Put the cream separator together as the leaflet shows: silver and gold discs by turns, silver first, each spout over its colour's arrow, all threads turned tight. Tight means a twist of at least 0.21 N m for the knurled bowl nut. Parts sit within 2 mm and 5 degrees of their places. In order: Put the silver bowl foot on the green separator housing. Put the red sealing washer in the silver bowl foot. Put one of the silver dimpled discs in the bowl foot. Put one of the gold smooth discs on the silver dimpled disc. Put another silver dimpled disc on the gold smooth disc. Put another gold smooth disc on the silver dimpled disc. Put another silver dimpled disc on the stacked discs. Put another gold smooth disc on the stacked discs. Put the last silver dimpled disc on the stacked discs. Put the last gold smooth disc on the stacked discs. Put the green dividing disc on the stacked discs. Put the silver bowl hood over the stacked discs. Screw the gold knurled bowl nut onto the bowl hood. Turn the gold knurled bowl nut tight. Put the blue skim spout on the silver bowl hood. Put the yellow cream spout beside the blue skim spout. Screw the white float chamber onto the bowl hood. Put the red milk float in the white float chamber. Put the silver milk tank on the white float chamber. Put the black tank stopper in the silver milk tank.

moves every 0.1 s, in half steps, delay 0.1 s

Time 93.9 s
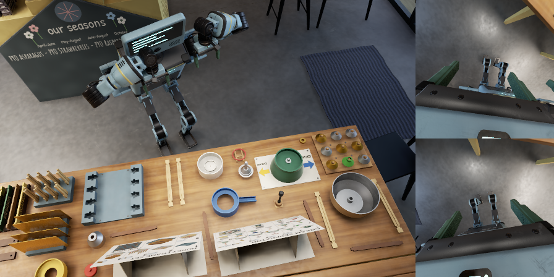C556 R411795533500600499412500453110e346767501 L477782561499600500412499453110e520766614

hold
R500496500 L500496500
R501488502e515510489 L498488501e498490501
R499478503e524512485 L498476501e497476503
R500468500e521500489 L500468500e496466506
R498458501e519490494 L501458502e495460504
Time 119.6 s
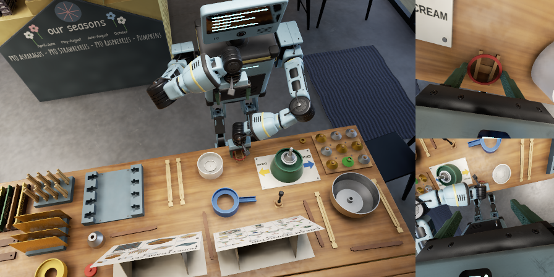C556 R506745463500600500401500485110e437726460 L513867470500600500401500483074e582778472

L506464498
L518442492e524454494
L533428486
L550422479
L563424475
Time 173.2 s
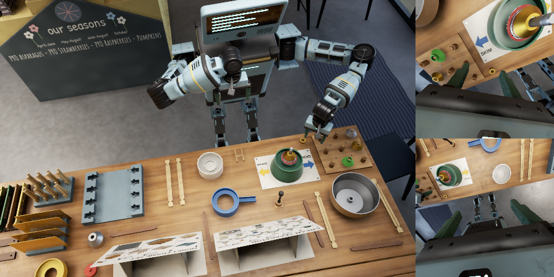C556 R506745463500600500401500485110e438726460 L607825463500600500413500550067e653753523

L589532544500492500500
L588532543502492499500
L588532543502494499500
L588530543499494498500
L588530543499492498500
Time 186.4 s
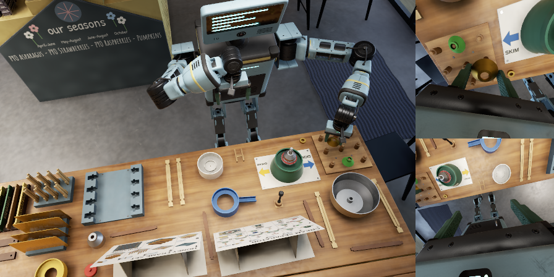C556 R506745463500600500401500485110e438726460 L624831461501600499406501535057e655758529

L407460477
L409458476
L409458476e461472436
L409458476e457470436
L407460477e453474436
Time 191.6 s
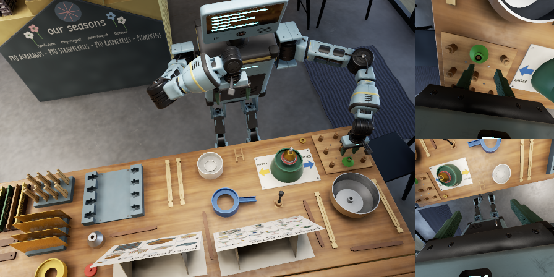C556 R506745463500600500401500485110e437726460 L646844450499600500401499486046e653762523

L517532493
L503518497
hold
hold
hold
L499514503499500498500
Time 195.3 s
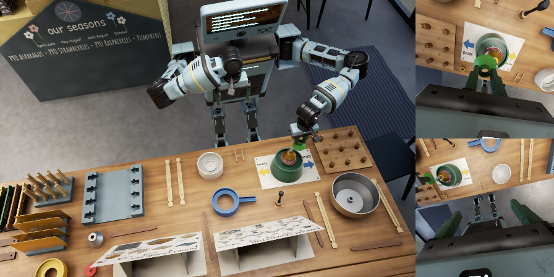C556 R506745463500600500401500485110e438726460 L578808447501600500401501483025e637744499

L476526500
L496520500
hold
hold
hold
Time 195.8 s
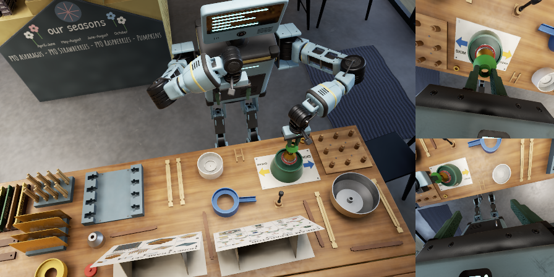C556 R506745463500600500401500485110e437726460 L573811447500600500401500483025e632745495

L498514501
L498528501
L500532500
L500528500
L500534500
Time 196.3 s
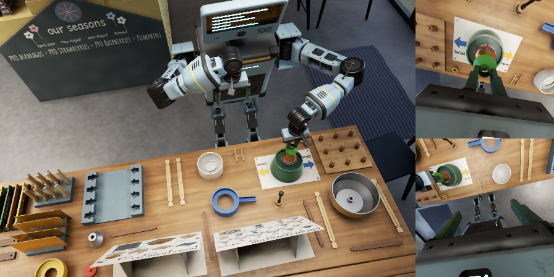C556 R506745463500600500401500485110e437726460 L573817447500600500401500483025e632747494

L500544500
L500544500e498516494
L500536500500500500517e498510496
L500520500
hold
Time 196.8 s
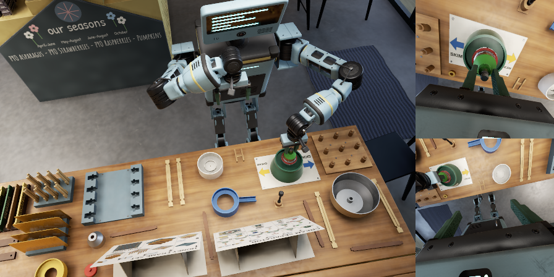C556 R506745463500600500401500485110e437726460 L572827447501600500401501483042e632752492

hold
hold
hold
R485508500500502500500e479494507 L500484500
R465516500500506500496e453488516 L501464502
R439526500500510500500e423484529 L508442509499500503500
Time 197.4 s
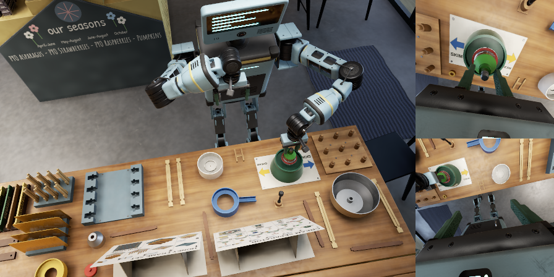C556 R502747462500600500401500487106e433725461 L573824447501600500401501483042e632750493

R418534503500512500497e402484545 L522430521496500506500e511478519
R408542503500514500500e393490555 L543450540493500514500e567488574
R403546503502516499497e398514551 L565480559490500522500
R406538504500516500500 L575486563489500524500
R403546503501516502497 L575498568491500524500
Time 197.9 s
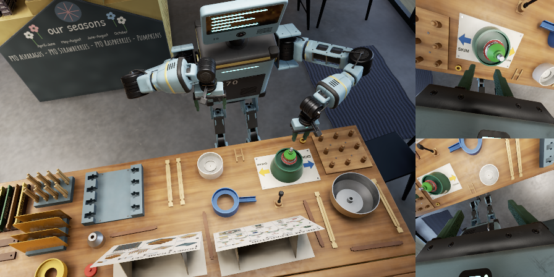C556 R478758463500600500400500501100e405727474 L586813459486599493402485484042e649750516

R400546502500514500500 L572496567491500524500
R400544502500514500497 L572496567490500522500
R403544503501516502500e427550562 L572496565490500522500
R403544503501516502497e432548571 L574496566490500522500
R402544501500516500500e437550577 L574496566492500523500
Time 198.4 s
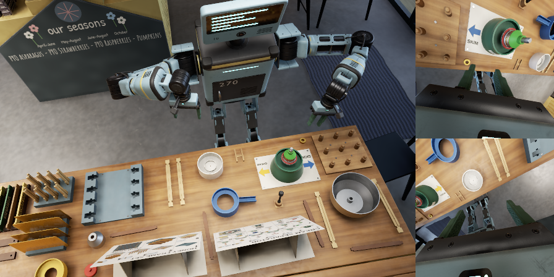C556 R451770463500600500401500515091e383741490 L606811477465592482408463487042e659760557

R402546501501516502497 L572498565492500523500
R400544502499516503500 L567498560490500522500
R402546501501516502497 L561504554491500519500e474532592
R402546501500516500500 L541514535496500511500
R402544501500514500496 L517522514500500504500
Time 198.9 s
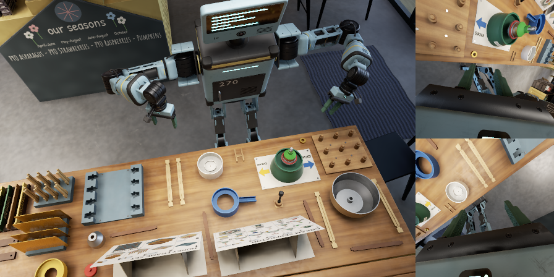C556 R424783463500600500405500530085e371755511 L622812492450583474416446491042e653768584

R402544499499514503500 L503518503
R402546499499516503500
R402546501500516500500e490528563
R401544503500516500494e495526554
R400544502499516503500e497524549
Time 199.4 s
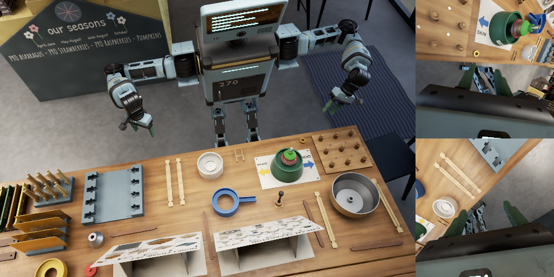C556 R397795463501600500410501543075e368764530 L622814493449582475417446490042e653768584

R402544501499516503497e500516541
R402544501501516502500e500514530
R402544501498516501497
R402546501498514501500
R402546501501514502497
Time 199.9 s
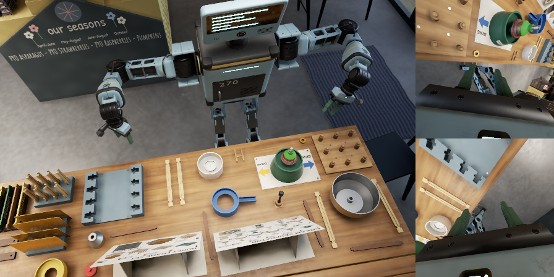C556 R373806463501600500417501555069e368767538 L622814493449582475417446490042e653768584

R402544501501516502500
R402544499499516503497e499500492
R402544499499516503500e499502487
R404544500498516501497e499498477
R408544498498514501500e496496471
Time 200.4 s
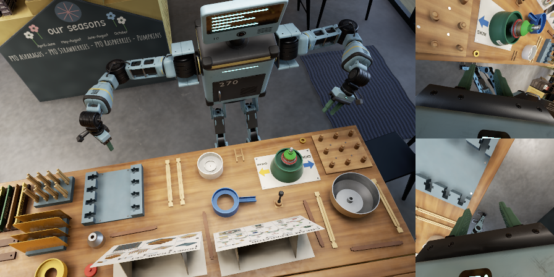C556 R346819463500600500426500567060e368767537 L622814493449582475417446490042e653768584

R419544500501512502500
R450536495499508503500
R479532496
R496518495
hold
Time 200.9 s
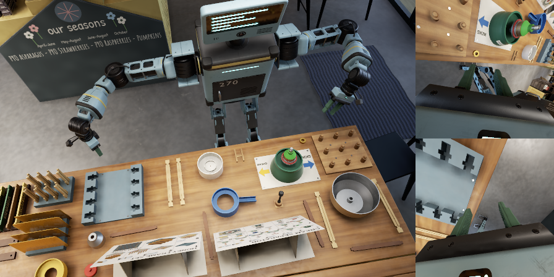C556 R332830463500600500431500572060e368765530 L622814493449583475417446490042e653768584

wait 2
R500500500
hold
B499498502
B498495505
B496492509
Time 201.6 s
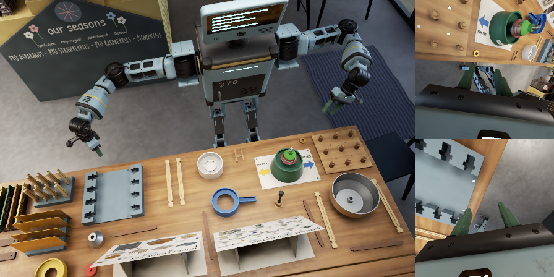C556 R332829462500600500431500572060e367765530 L622814493449582475417446490042e653768584

L498498501 B494488513
B493484517
B492481521
B491478524
B489475526
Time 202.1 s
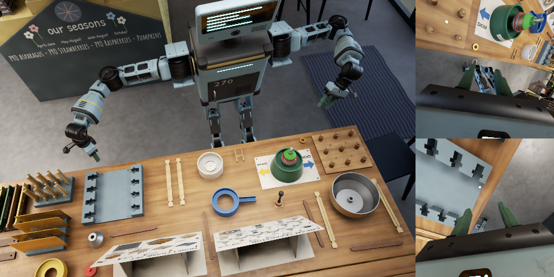C556 R329829452500600500426500567060e359765522 L616814504451582471418446484042e640768597

B488472529
B487470532
B486468535
B486466537
B485464539
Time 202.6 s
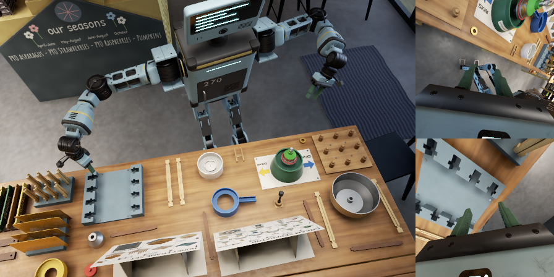C556 R325830436500600500419500558060e349765511 L605814520455582466420446475042e621768613

B485463540
B484462541
B484461541
B484461542
B484461542
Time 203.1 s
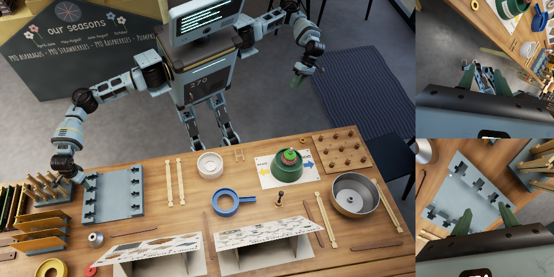C556 R324829413500600500411500545060e336765491 L587814539461582459425446463042e589768633

B483461542
B483461541
B484462540
B485464539
B486466537
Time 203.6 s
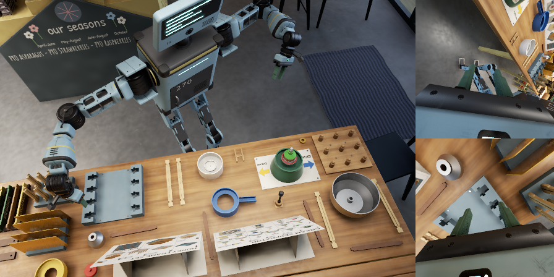C556 R325830390500600500405500530060e325765469 L566814556468582454431446452042e553768649

B487467535
B487469533
B488472530
B489475527
L503502501 B490478524
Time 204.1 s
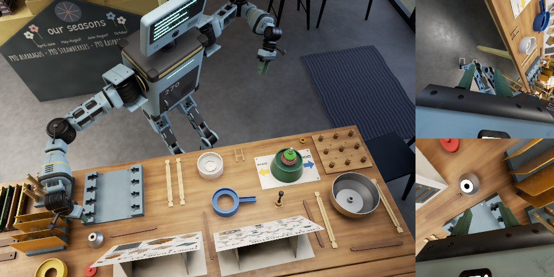C556 R330830372500600500402500518060e320765449 L548814566474583450438446443042e522768658

B492481521
B493484517
B494487514
B496491510
B497495506
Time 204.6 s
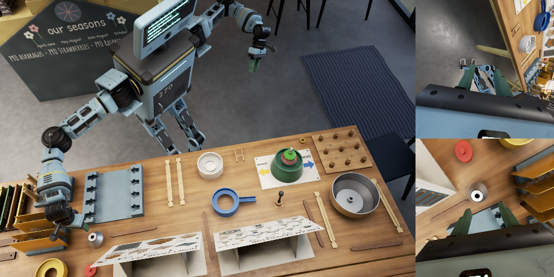C556 R333830362500600500401500511060e317765438 L537814571477583448442446439042e503768661

hold
hold
hold
hold
hold
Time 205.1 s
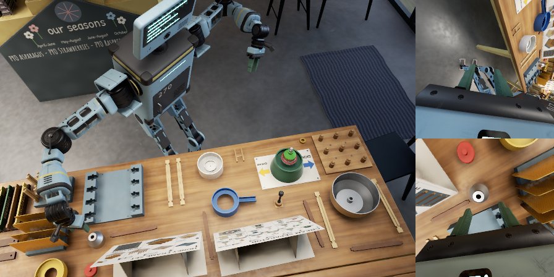C556 R334830361500600500401500511060e317765436 L536814572477583448442446439042e501768661

hold
hold
R504510498
R508524499
R514540496
R518552497
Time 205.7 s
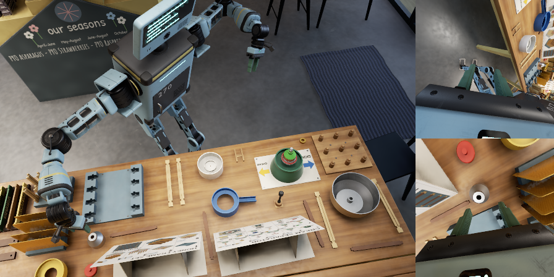C556 R334832361500600500401500511060e318765436 L536814572477583448442446439042e501768661

R518556497500498500500
R515554495
R510542498
R504526498
R500512500
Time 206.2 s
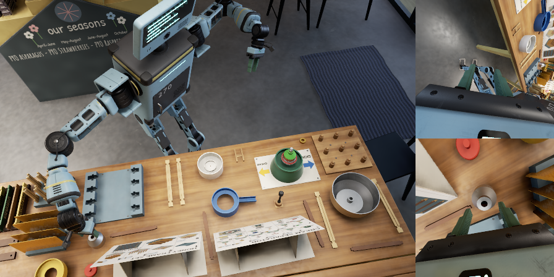C556 R339846360500600500400500510060e323765431 L536814572477583448442446439042e501768661

hold
R500500500
hold
R500502500
R502512499499500498500
R501524497
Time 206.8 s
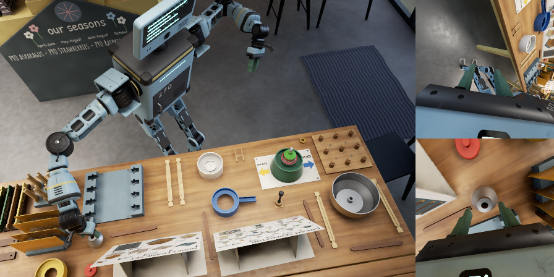C556 R339848360500600500400500510060e323765430 L536814572477583448442446439042e501768661

R499530498
R500528500
R500516500
hold
R500500500
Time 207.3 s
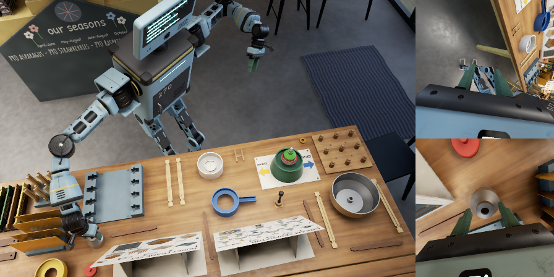C556 R339854360501600500401501510060e326765428 L536814572477583448442446439042e501768661

R500500500502500499471
hold
hold
hold
hold
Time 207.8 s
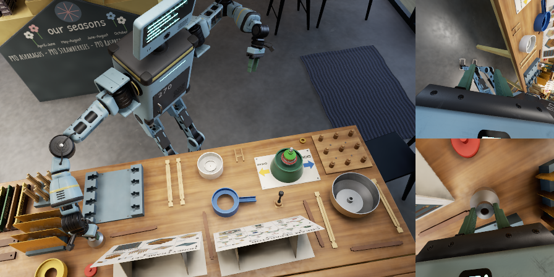C556 R339854360501600500401501510037e326765428 L536814572477583448442446439042e501768661

hold
R500500500500500500493
R500500500500500500504
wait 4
R503484501
R509466505
R531450515
R553444527
R574448535
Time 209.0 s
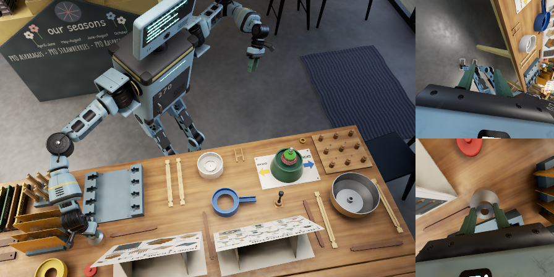C556 R343846362501600500401501510037e321764432 L536814572477583448442446439042e501768661

R585458541
R592462545
R592464545499502498500
R592464545
R592462545
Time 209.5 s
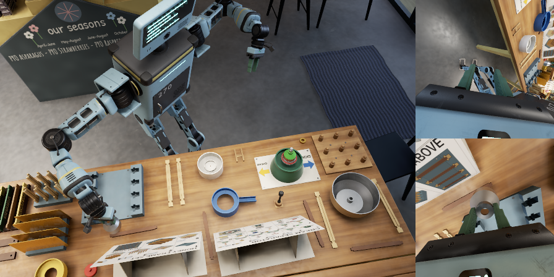C556 R364836373500600499401500511037e319764434 L536814572477583448442446439042e501768661

R592462545
R590462546
R590462546
R591462544
R591464544502500499500
